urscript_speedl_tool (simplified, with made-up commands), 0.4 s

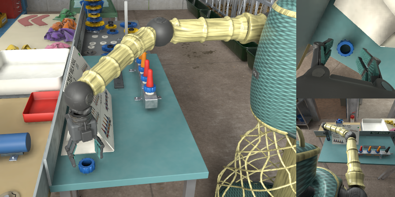R -198 662 762, 0 100 0, 88 0 47, 78. Base. Camera 717, 1 50 87, 100 -2 0

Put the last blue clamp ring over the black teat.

speedl(in_tool([0.000, -0.001, 0.057, -0.01, 0.00, 0.01]), a=5)
rq_move(142)
set_base([0.000, 0.000, 0.000])
